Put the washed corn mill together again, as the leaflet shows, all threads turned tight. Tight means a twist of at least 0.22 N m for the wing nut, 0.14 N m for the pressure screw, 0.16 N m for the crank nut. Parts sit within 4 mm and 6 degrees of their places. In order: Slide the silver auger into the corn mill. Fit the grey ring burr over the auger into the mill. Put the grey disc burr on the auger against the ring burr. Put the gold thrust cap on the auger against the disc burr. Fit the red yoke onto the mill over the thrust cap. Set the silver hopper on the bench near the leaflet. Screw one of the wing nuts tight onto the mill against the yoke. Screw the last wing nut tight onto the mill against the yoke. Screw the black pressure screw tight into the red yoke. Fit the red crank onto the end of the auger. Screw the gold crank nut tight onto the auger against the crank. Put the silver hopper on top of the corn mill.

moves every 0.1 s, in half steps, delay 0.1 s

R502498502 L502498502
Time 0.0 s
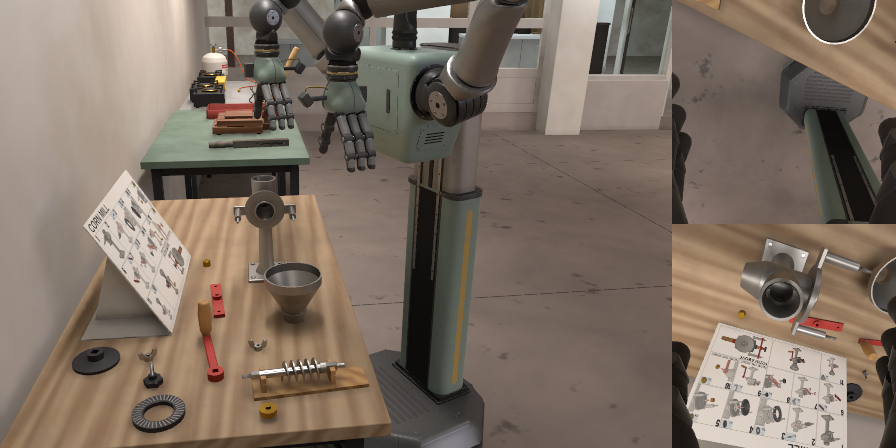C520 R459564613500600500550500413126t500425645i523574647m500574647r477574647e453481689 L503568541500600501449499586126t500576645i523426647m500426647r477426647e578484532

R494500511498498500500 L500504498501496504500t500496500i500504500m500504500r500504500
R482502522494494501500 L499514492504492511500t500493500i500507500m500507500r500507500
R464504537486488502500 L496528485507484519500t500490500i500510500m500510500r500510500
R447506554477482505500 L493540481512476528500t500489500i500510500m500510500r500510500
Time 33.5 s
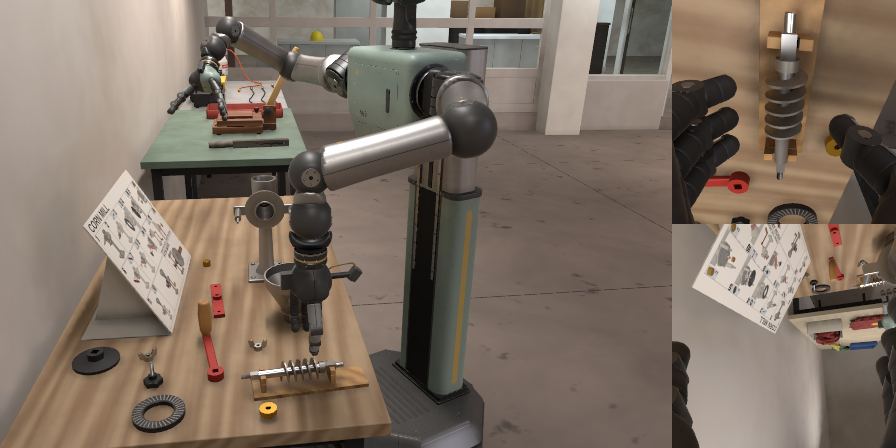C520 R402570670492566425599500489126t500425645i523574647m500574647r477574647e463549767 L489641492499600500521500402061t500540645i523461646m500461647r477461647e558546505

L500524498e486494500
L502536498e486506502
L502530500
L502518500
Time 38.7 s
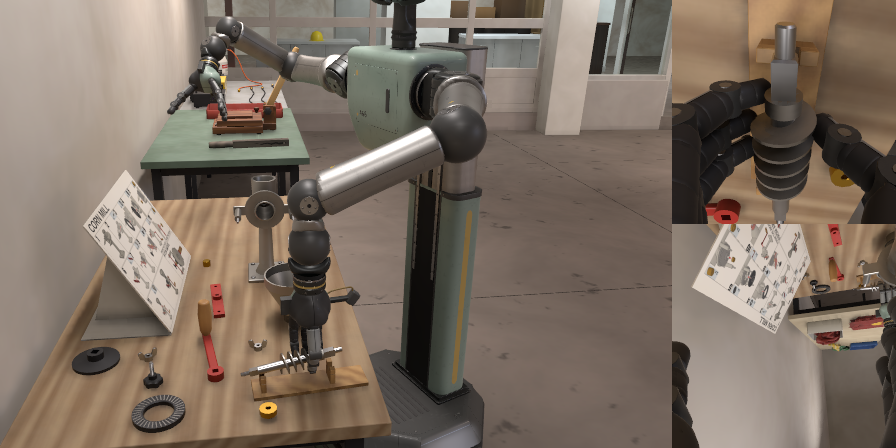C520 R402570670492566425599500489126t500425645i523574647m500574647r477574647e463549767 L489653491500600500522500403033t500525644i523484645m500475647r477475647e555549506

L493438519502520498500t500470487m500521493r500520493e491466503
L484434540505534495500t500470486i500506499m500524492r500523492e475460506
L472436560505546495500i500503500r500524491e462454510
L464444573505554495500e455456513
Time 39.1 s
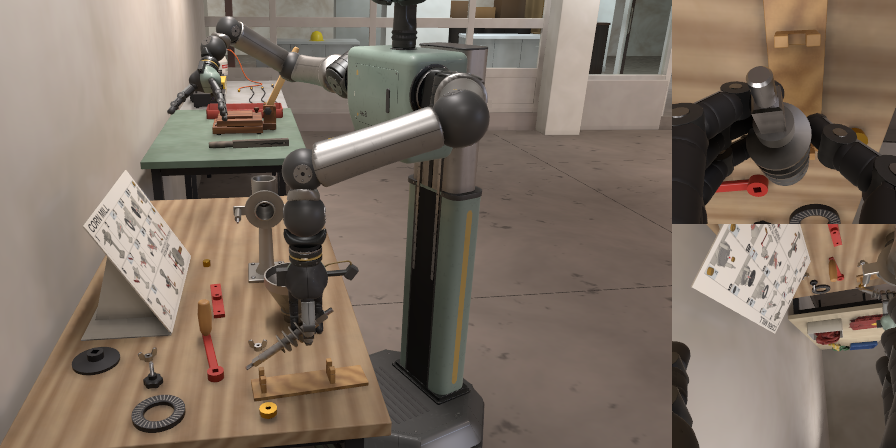C520 R402570670492566425599500489126t500425645i523574647m500574647r477574647e463549767 L487640496502600502507502400029t500522643i523491643m500475646r477475647e554541506

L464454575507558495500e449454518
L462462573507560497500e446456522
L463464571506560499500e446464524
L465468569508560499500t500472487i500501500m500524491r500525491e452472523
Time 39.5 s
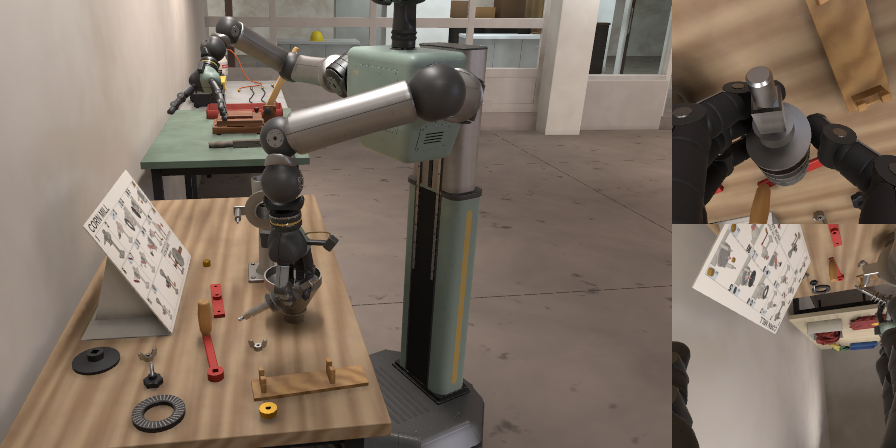C520 R402570670492566425599500489126t500425645i523574647m500574647r477574647e463549767 L479630512507600504464506407029t500522643i523491643m500475647r477475647e543531510

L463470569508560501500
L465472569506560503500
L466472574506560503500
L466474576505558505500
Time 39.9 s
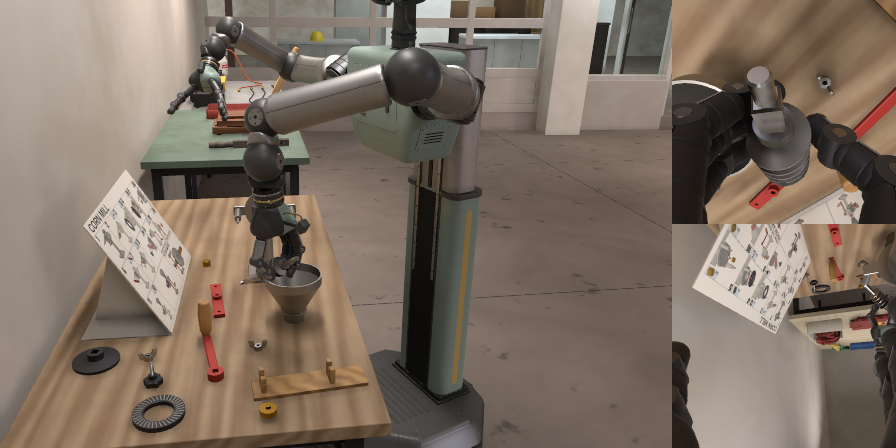C520 R402570670492566425599500489126t500425645i523574647m500574647r477574647e463549767 L471624527510599505427510433029t500522643i523491644m500475646r477475647e533526515

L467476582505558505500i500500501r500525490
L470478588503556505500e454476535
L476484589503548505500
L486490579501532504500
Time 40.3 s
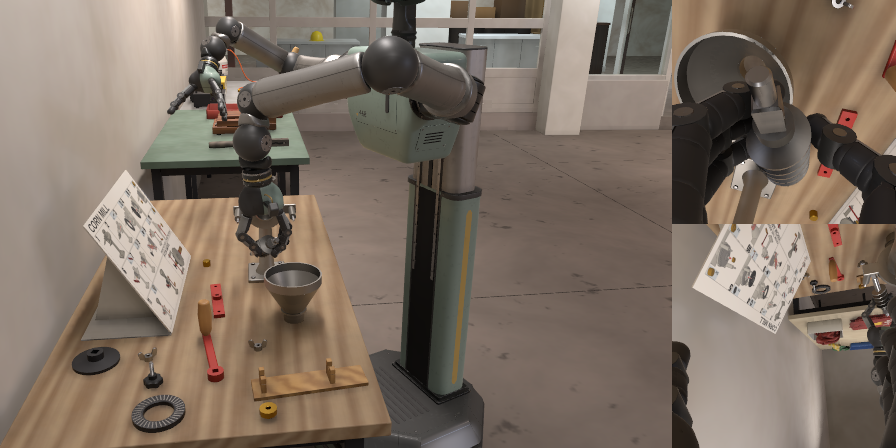C520 R402570670492566425599500489126t500425645i523574647m500574647r477574647e463549767 L463620545509600504405510471029t500522643i523491644m500475646r477475647e524521522

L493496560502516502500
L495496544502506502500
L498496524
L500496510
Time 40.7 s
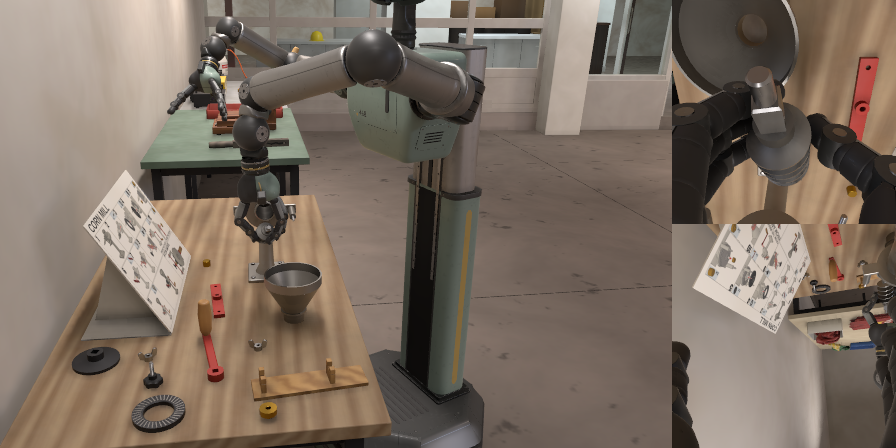C520 R402570670492566425599500489126t500425645i523574647m500574647r477574647e463549767 L461619559508600503401508487029t500522643i523491645m500475646r477475647e518520527

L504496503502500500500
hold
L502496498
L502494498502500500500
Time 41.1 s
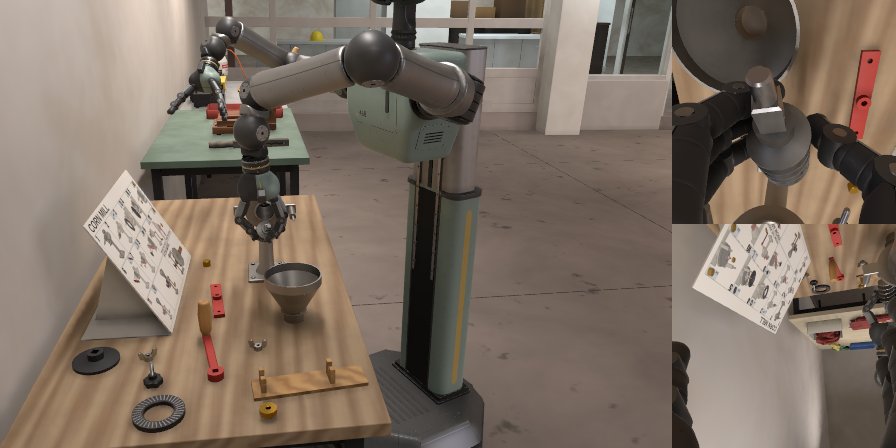C520 R402570670492566425599500489126t500425645i523574647m500574647r477574647e463549767 L461619561508600503401508487029t500522643i523491645m500475646r477475647e518520527

L502488500502502498500
L502478502504504499500
L501468504506508499500e500478510
L503464507509510497500e500466516
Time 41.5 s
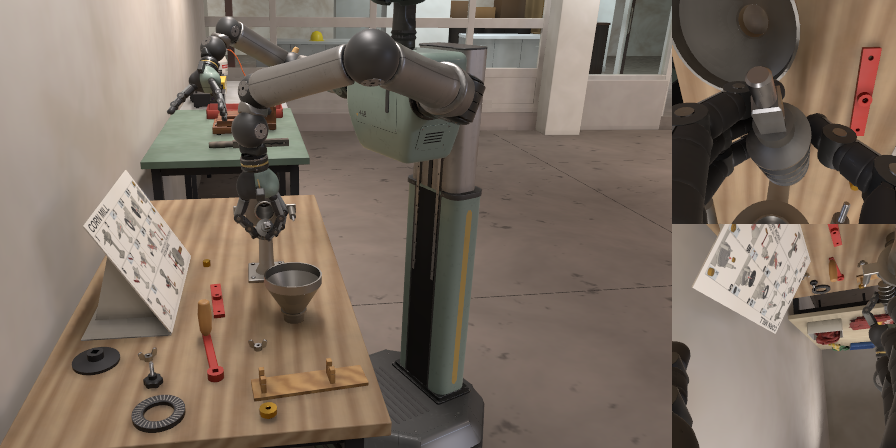C520 R402570670492566425599500489126t500425645i523574647m500574647r477574647e463549767 L460617561509600504401509488029t500522643i523491645m500475646r477475647e518519527

L503462509509510495500t500473488i500499500m500525491r500526490e499464518
L503466509510508498500
L502476512510506500500
L502488514512504500500
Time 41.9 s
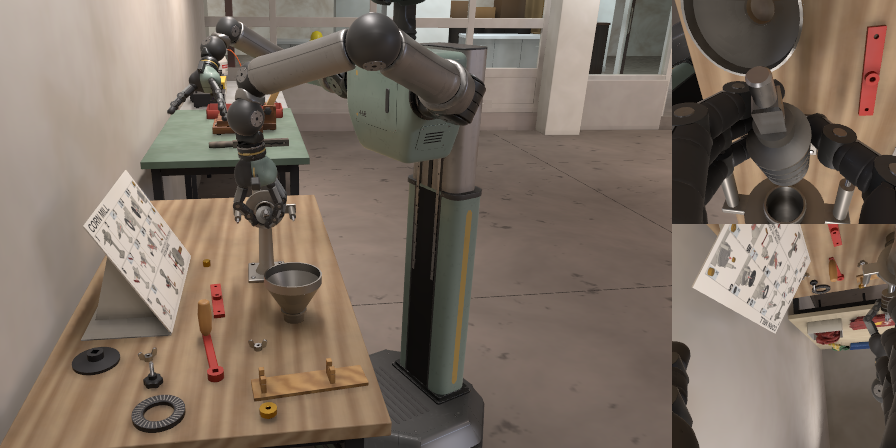C520 R402570671492566425599500489126t500425645i523574647m500574647r477574647e463549767 L460610563512599510401512496029t500522643i523491645m500475646r477475647e519513530

L503500519514502500500
L501508520516500502500
L501510518516500502500
L501512516514500502500
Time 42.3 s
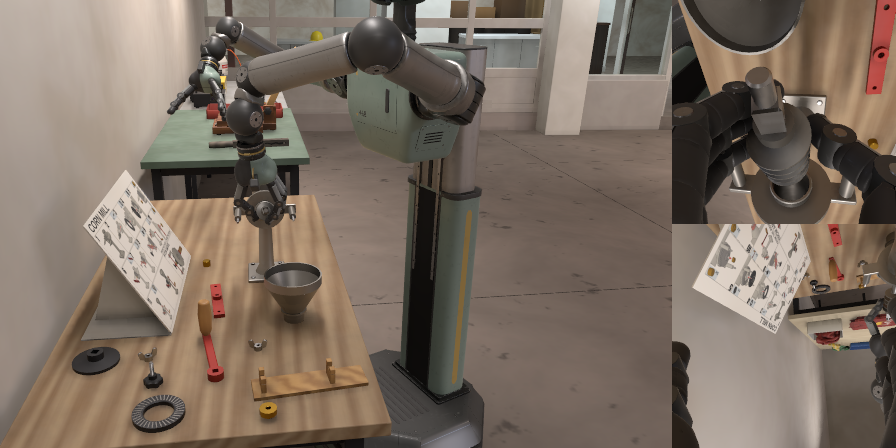C520 R402570670492566425599500489126t500425645i523574647m500574647r477574647e463549767 L460610567512597519401512499029t500522643i523491644m500475646r477475647e520515528

L501514516514500502500
L501516518516500502500e502536484
L500514516516500502500
L500514516516500502500
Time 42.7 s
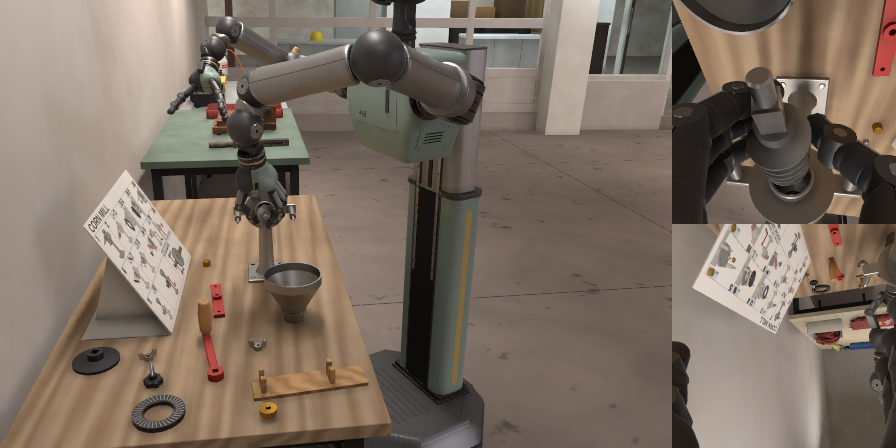C520 R402570670492566425599500489126t500425645i523574647m500574647r477574647e463549767 L460614571511595529401511500029t500522643i523491644m500475646r477475647e520521525

L499512518517500505500
L501512518517500505500
L501512518518500503500
L500512516516500502500
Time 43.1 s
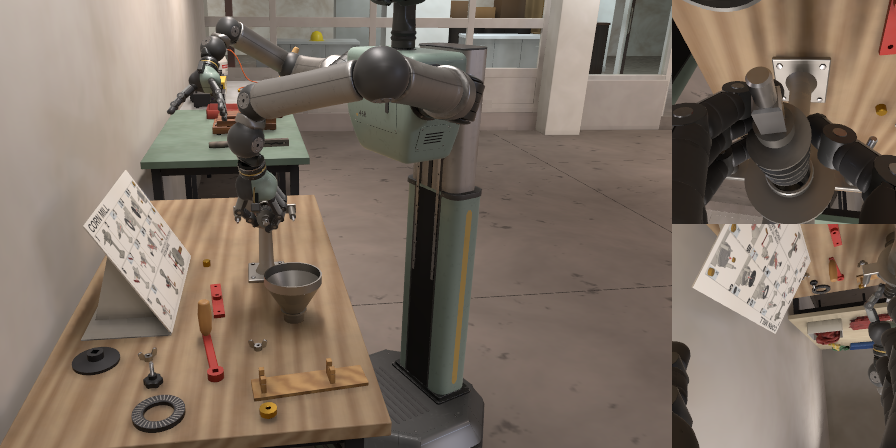C520 R402570670492566425599500489126t500425645i523574647m500574647r477574647e463549767 L459618576509591540400509501029t500522643i523491644m500475646r477475647e522527521

L500512516516500502500
L502510514514500502500i500498501m500526490r500527489
L502504510510500502500
L501500506
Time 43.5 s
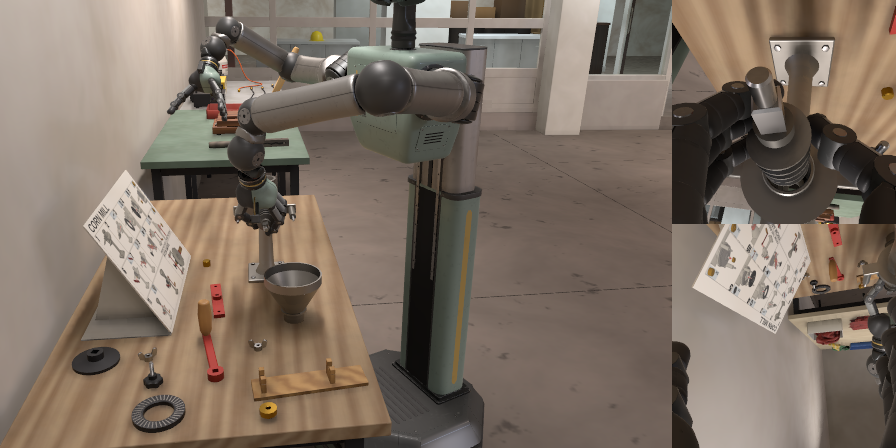C520 R402570670492566425599500489126t500425645i523574647m500574647r477574647e463549767 L458621579508586550400508502029t500522643i523490645m500475646r477475647e523532520

hold
Li500501500m500525490
hold
hold
hold
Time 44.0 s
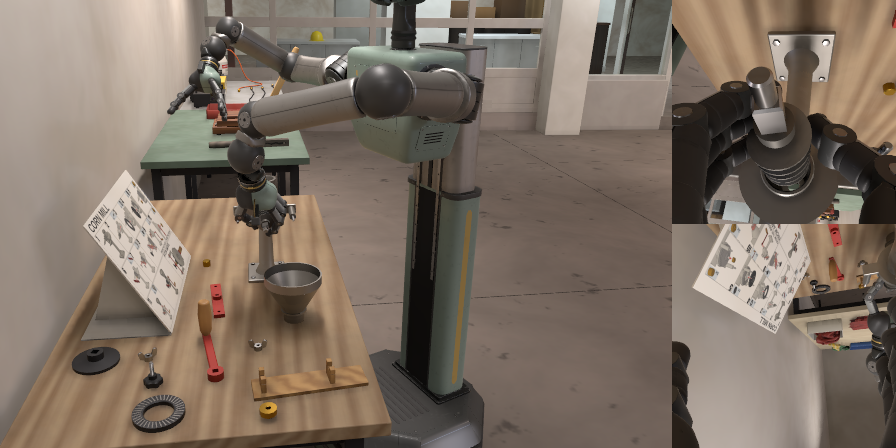C520 R402570670492566425599500489126t500425645i523574647m500574647r477574647e463549767 L458621580507585552400507502029t500522643i523490645m500476646r477475647e523533519

L504498499
L507498497
hold
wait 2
L502496502501500504500
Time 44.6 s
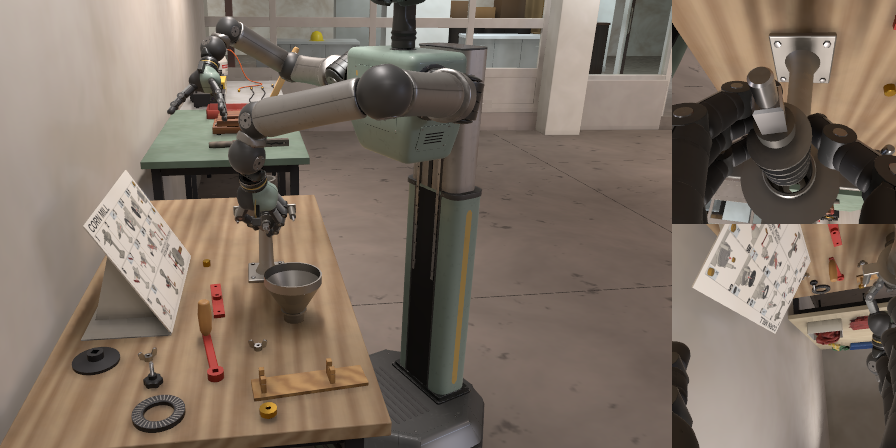C520 R402570670492566425599500489126t500425645i523574647m500574647r477574647e463549767 L459622580507585552400507502029t500522643i523490645m500476646r477475647e523534519

L501496506501500508500
L503496509498500512500
L500494512498498516500
L500494516500498514500
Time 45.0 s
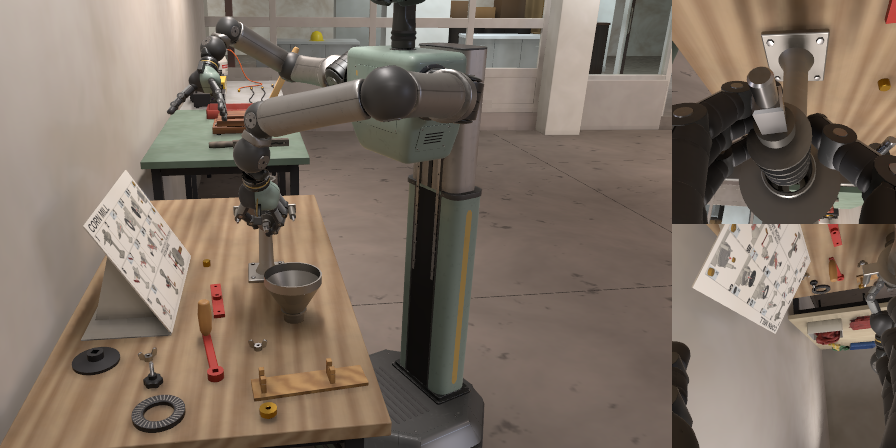C520 R402570670492566425599500489126t500425645i523574647m500574647r477574647e463549767 L458621582502586551400501502029t500522643i523490645m500476646r477475647e525534518

L501494520500500510500
L501496520499500508500
L499496520499500508500
L499496520501500508500
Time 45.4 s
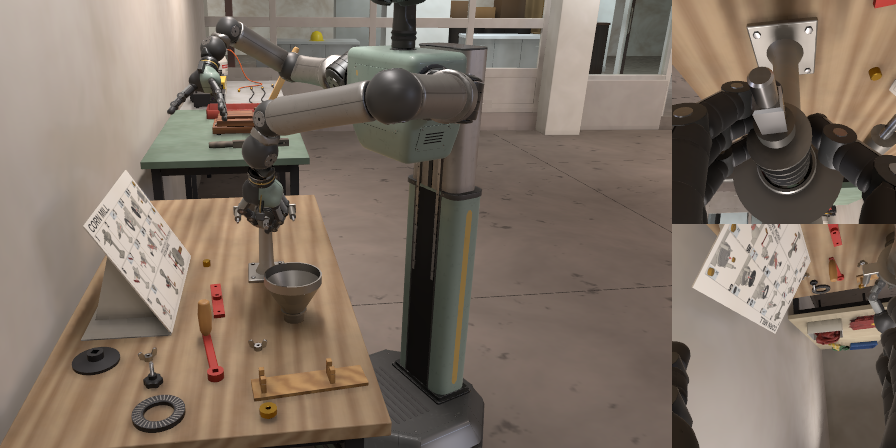C520 R402570670492566425599500489126t500425645i523574647m500574647r477574647e463549767 L458621586495587550400493502029t500522643i523490645m500476646r477475647e527535517

L501496518501500506500t500474489i500499500r500527488
L502496512501500504500
L501496508
L501496504500500502500
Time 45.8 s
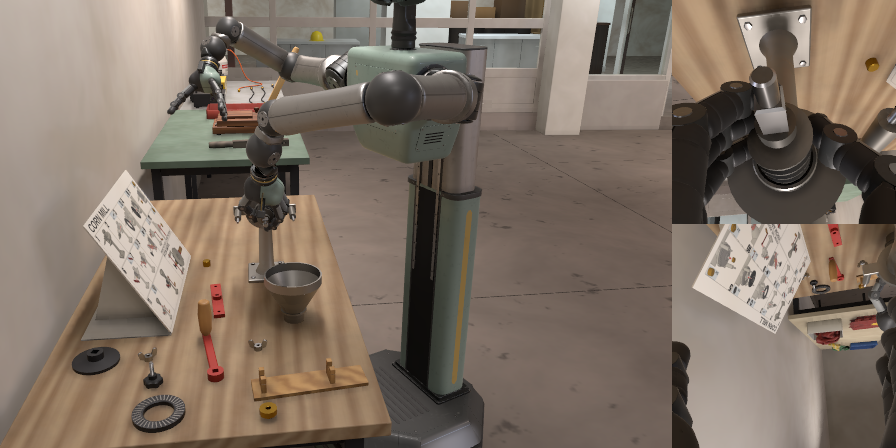C520 R402570670492566425599500489126t500425645i523574647m500574647r477574647e463549767 L457621590491586550401489502029t500522644i523489645m500476646r477476646e527536516

hold
Li500510494m500523491r500524490
hold
L504498499t500479492i500506496m500517494r500518493
